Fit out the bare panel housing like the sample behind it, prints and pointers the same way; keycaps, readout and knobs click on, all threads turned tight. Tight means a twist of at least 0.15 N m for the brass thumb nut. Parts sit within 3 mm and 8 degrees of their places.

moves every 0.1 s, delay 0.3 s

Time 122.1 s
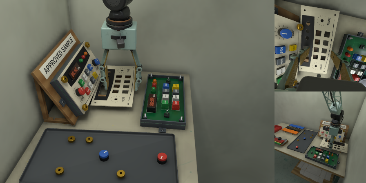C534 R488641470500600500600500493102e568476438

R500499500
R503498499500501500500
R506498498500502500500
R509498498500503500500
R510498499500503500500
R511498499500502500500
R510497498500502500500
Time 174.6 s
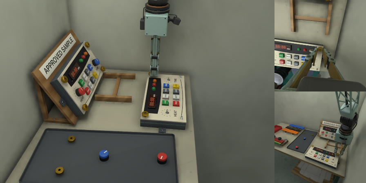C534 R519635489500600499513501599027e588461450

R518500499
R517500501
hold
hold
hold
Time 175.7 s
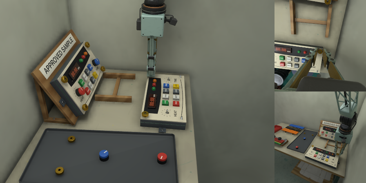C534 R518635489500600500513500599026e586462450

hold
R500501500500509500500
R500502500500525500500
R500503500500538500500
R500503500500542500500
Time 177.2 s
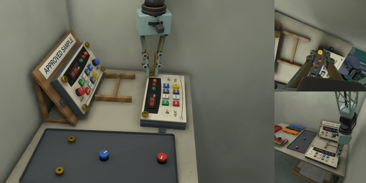C534 R518636489499600500600501504021e586462450

R500501500500502501512
hold
R500501500500501500500
hold
R500498499
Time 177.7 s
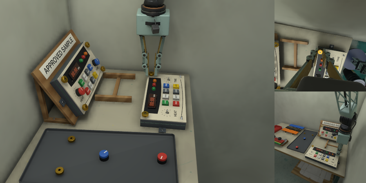C534 R518636489500600500600500491020e586463450

R499490498
R495482494500499500500
R485480480500491500500
R474486464500482500500
R466494453500476500500
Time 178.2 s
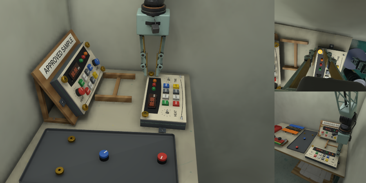C534 R518635488500600500600500490033e586462449

R463498450500474500500
R462500448499473500500
R461501447499473500500
R461501448499474501500
R462501448499474501500
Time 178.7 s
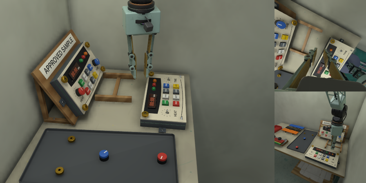C534 R504628470500600501598500522033e581461437

R463500448499473501500
R462501448499473501500
R461500448499474501500
R461501448498474501500
R462500448498474501500
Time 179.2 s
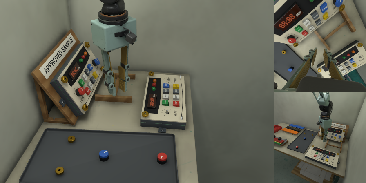C534 R484628443501600501575498566033e570467420

R463501449499474502500
R464503451499475502500
R467507456499477502500
R476515469498482502500
R486521481498487501500
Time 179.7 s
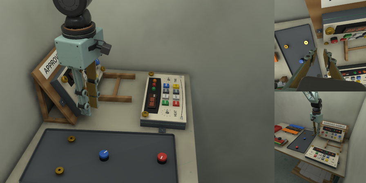C534 R463628416502600501535498594033e559477404

R494520494499493501500
R497514498499498502500
R501507500
hold
hold
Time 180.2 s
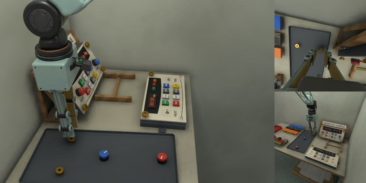C534 R451636401502600501506499600033e551489396

hold
R500507500
R500513500
R500515500
R500511500
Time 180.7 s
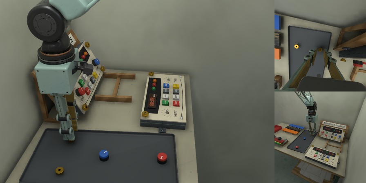C534 R452637401500600500506500600033e551489397

R500507500
R500504500
hold
hold
R500500500500500500478
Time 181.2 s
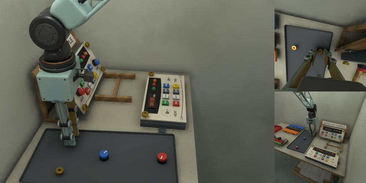C534 R452643401500600500506500600033e549492397

hold
hold
hold
hold
hold
R500498500
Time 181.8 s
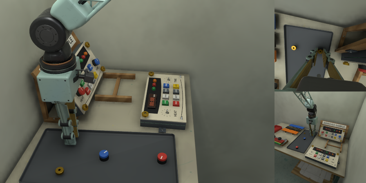C534 R452644401500600500506500600022e549492397

R500490500
R501480501
R505467504500498500500
R511461510500495500500
R525470523500494499500
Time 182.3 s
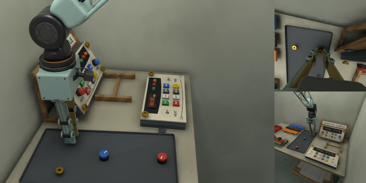C534 R452641401500600500506500600021e549491397

R539485536500493499500
R546497542499493499500
R547498542500493498500
R546500542501493498500
R546501543501493497500
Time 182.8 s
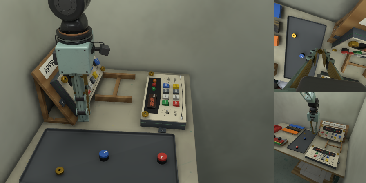C534 R464628412498600500496500600021e560476401

R547500543501493498500
R546500542501493498500
R546500541501493498500
R547500542501493498500
R547500542501493498500
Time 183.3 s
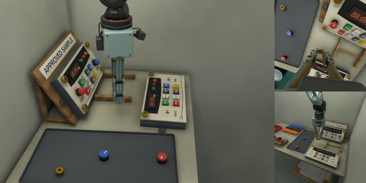C534 R489628434498600499483500599021e573462415

R546500542501494498500
R546500542501494498500
R546500543501493498500
R546500543501493498500
R546500542501493498500
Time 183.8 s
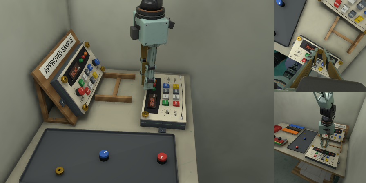C534 R514628455498600499471500596021e586453428

R544501539501493498500
R540501536501494498500
R532503530501496498500
R524506523501497498500
R514508514
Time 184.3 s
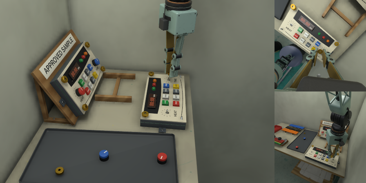C534 R539628476498600499459500591021e599448441

R507509507
R502506502
hold
hold
R500503501
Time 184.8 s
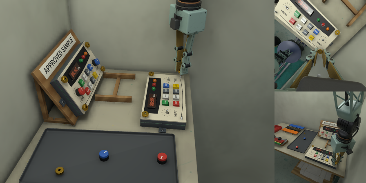C534 R548631485500600499456501590021e603448449

R500506501
R499507500
R500506500
R500506500
R500506500500503501500
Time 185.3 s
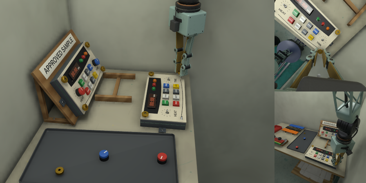C534 R548633485500600500456501590021e602449449

R500503500500516500500
R500501500501531500500
R500501500501539500500
R500501500500537501500
R499501500499523500500
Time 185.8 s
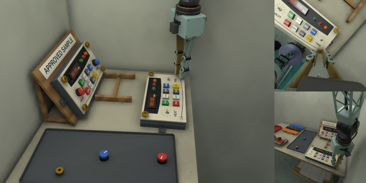C534 R548635485500600500471500596021e601451450

R499501500500509499500
hold
hold
R500501500500500501510
R500501500500500500504
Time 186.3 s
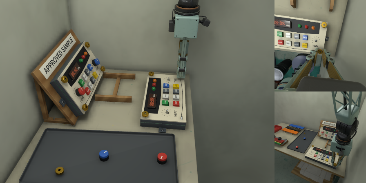C534 R548635485501600500514500599021e600451450

hold
hold
R498500501
R490499504
R483499506
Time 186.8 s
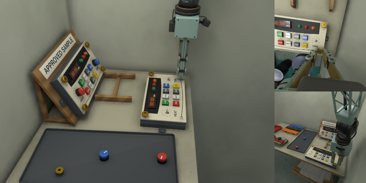C534 R548635485500600500514500599026e600451450

R486500500
R496500493
R517500490
R533499494
R530499500
